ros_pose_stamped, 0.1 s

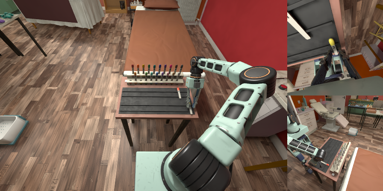R 432 -186 37, -57 2 -82, -4 -100 0, 27. Base. Camera -6 135 713, 61 0 -80, 0 -100 0
pose: {position: {x: 0.4319, y: -0.1861, z: 0.0373}, orientation: {x: -0.953, y: 0.017, z: 0.301, w: 0.006}}
gripper: {position: 0.0269}
base: {forward: 0.0000, left: 0.0000, turn_left: 0.000}

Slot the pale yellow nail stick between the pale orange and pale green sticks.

pose: {position: {x: 0.4319, y: -0.1861, z: 0.0273}, orientation: {x: -0.953, y: 0.019, z: 0.301, w: 0.002}}
gripper: {position: 0.0089}
base: {forward: 0.0001, left: 0.0000, turn_left: 0.000}
